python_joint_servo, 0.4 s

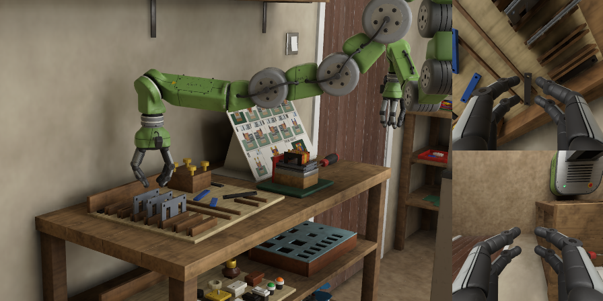R joints 51 -17 68 67 75 -165 -66, 329 -502 136, 0 0 -100, 0 100 0, 22, tips 19 -19 147, 18 19 146, -18 19 147, -18 -19 146. L joints 25 38 26 30 39 -116 -113, 606 439 73, 0 0 -100, 59 80 0, 24, tips 18 20 147, 18 -20 147, -18 -20 147, -18 20 147. Torso joints 777. Base. Camera -532 1642 536, 58 -78 -22, -80 -60 2
right.servo_j([0.893, -0.290, 1.187, 1.170, 1.310, -2.873, -1.151])
right.gripper.move(0.022)
right.move_thumb(0.019, -0.019, 0.147)
right.move_index(0.018, 0.019, 0.146)
right.move_middle(-0.018, 0.019, 0.147)
right.move_ring(-0.018, -0.019, 0.146)
left.servo_j([0.433, 0.657, 0.460, 0.528, 0.675, -2.017, -1.968])
left.gripper.move(0.024)
left.move_thumb(0.018, 0.020, 0.147)
left.move_index(0.018, -0.020, 0.147)
left.move_middle(-0.018, -0.020, 0.147)
left.move_ring(-0.018, 0.020, 0.147)
torso.move(0.777)
base.move(0.000, 0.000, 0.000)

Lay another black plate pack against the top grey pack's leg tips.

right.move_middle(-0.018, 0.019, 0.146)
right.move_ring(-0.018, -0.020, 0.146)
left.servo_j([0.415, 0.624, 0.538, 0.502, 0.670, -2.061, -1.703])
left.move_middle(-0.018, -0.021, 0.147)
left.move_ring(-0.018, 0.021, 0.147)
